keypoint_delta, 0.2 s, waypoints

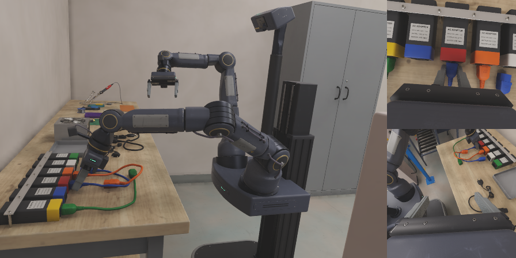R -129 165 1310, 5 68 -73, -100 7 0, 110. L -325 391 817, -45 88 -12, -26 0 97, 25. Camera 411, 2 23 97, 100 -7 0

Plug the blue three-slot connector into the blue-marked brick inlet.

R499500500501501499501500499 L506500501506501476493501524
